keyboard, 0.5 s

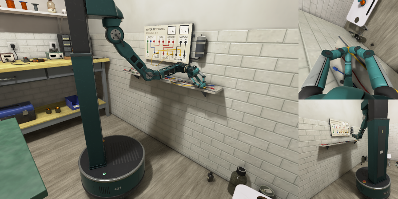R 385 305 1048, 52 65 -55, -45 76 47, 6, tips 0 -10 152, 10 6 153, -10 6 154. Base. Camera 1133, 0 37 93, 100 -1 0

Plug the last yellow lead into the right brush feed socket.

> f5 x6 thumb 0 -6 0 index 5 3 0 middle -5 2 -1
